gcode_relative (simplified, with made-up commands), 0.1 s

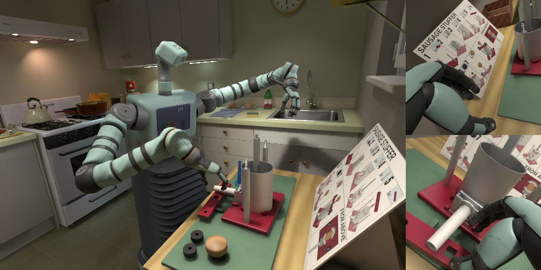R 492 -111 88, -13 29 -95, 91 40 0, 49, tips 13 8 104, 18 70 106, 3 70 105. L 509 301 262, -15 -31 -94, -91 42 0, 39, tips 13 -13 104, 18 -65 106, 4 -65 105. Base. Camera 976 -551 448, -74 61 -28, 65 76 -6

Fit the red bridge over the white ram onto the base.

T1 G91 G1 X0.8 Y-0.3 Z-3.5 A0.0 B0.0 C0.0 S49.4
T2 G91 G1 X0.0 Y0.0 Z0.0 A0.0 B0.0 C0.0 S39.9
